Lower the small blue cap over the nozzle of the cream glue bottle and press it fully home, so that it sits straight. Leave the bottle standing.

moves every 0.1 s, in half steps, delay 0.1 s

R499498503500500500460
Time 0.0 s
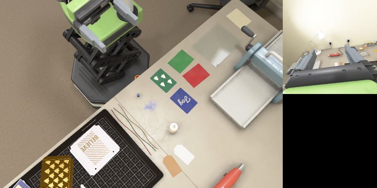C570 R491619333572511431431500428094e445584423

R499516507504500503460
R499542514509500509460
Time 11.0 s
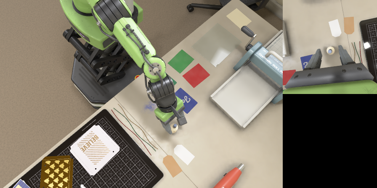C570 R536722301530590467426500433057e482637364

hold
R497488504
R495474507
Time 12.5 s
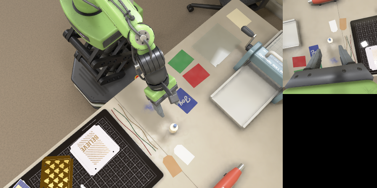C570 R527698311530590467426500433057e471614373

hold
hold
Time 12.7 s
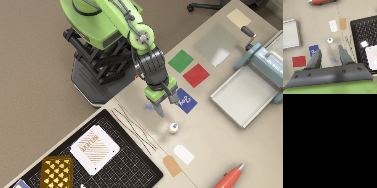C570 R527698312530590467426500433057e471614373

hold
hold
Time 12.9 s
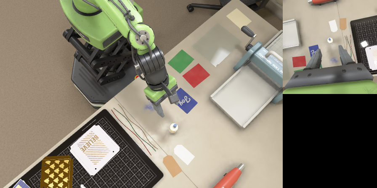C570 R527698312530590467426500433057e471614373

hold
hold
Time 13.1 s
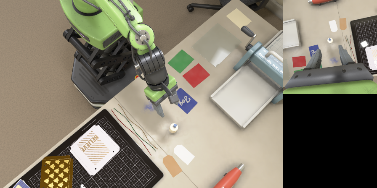C570 R527698312530590467426500433057e471614373

done
